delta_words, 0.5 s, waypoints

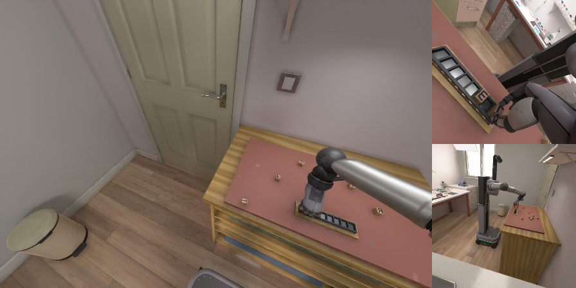R 312 527 215, 8 98 19, -40 21 -89, 8, tips 13 24 105, 13 54 105, 6 36 58, -8 35 52. Base. Head 23 45. Camera 1437, 0 71 71, 100 0 0

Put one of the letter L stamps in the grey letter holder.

R down 4 away 1 tipnear 3 tipleft 1 close 8t500503500i500498499m499500502r500500501 B500500500
